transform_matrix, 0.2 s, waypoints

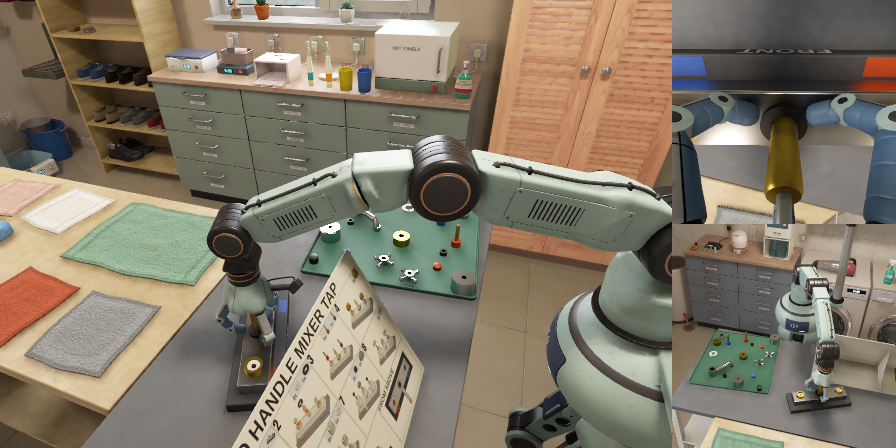R 652 200 53, -1 -1 -100, 10 99 -1, 44, tips 0 -31 132, 26 14 132, -26 15 132. Base. Camera 262 685 738, 32 -75 -59, -93 -36 -5
matrix: -0.995 0.100 -0.007 0.652 0.101 0.995 -0.011 0.200 0.006 -0.012 -1.000 0.053; gripper: 0.044; thumb: 0.000 -0.031 0.132; index: 0.026 0.014 0.132; middle: -0.026 0.015 0.132
base: 0.000 0.000 0.000

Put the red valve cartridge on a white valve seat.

matrix: -0.995 0.100 -0.007 0.652 0.101 0.995 -0.012 0.199 0.005 -0.012 -1.000 0.118; index: 0.026 0.015 0.132
